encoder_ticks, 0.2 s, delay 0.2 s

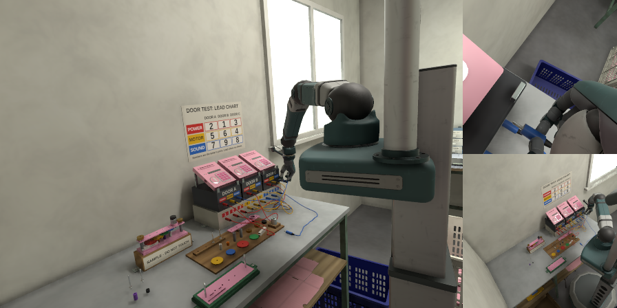R joints 52 74 61 38 58, 485 -478 106, 27 48 -83, -23 -81 -54, 0, tips 19 36 106, 19 55 108, 6 45 62. Torso joints 806. Camera -76 733 527, 58 -79 -18, -81 -57 -10
2636,2895,2738,2475,2710,0,19,36,106,19,55,108,6,45,62,806

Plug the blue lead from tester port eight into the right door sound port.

2632,2904,2719,2487,2713,0,20,56,93,23,36,95,6,45,62,806
